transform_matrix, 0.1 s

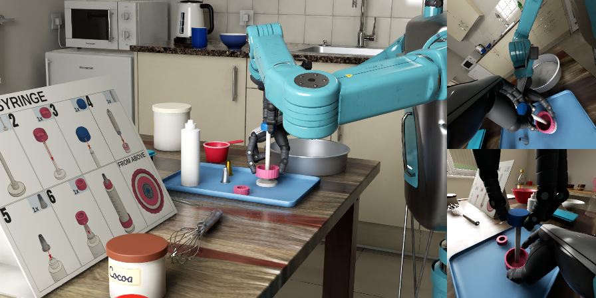R 469 38 40, -10 60 -79, 99 17 1, 29, tips 15 16 124, 15 75 125, 6 45 63. L 463 42 140, 0 -3 -100, -8 100 -3, 28, tips 16 -26 124, 21 -67 125, 4 -69 125. Base. Camera 332 1497 429, 16 -96 -23, -99 -16 1
right matrix: -0.138 0.986 -0.095 0.469 0.781 0.167 0.602 0.038 0.609 0.009 -0.793 0.040; gripper: 0.029; thumb: 0.015 0.016 0.124; index: 0.015 0.075 0.125; middle: 0.006 0.045 0.063
left matrix: -0.997 -0.078 -0.001 0.463 -0.078 0.997 -0.029 0.042 0.003 -0.028 -1.000 0.140; gripper: 0.028; thumb: 0.016 -0.026 0.124; index: 0.021 -0.067 0.125; middle: 0.004 -0.069 0.125
base: 0.000 0.000 0.000

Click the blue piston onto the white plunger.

right matrix: -0.135 0.986 -0.097 0.469 0.784 0.166 0.598 0.037 0.606 0.004 -0.795 0.037; gripper: 0.014; thumb: 0.016 0.042 0.118; index: 0.018 0.050 0.119
left matrix: -0.997 -0.078 -0.001 0.463 -0.078 0.997 -0.028 0.042 0.003 -0.028 -1.000 0.141; gripper: 0.029; index: 0.021 -0.069 0.125; middle: 0.004 -0.070 0.125
